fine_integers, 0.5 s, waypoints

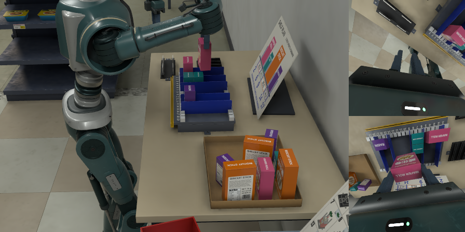R 435 18 1132, -1 0 -100, 16 99 0, 69. L 316 330 1102, 0 0 -100, 12 -99 0, 24. Base. Camera -88 -1566 1797, 21 83 -51, 97 -26 -3
43493,1770,113241,-2495,-31254,27,6891,31554,33026,110231,-31351,-1810,11,2405,0,0,0

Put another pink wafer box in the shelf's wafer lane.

45294,13695,112279,-3780,-31110,-7,6504,31538,33029,110229,-31368,-1826,18,2405,-1,-2,-1
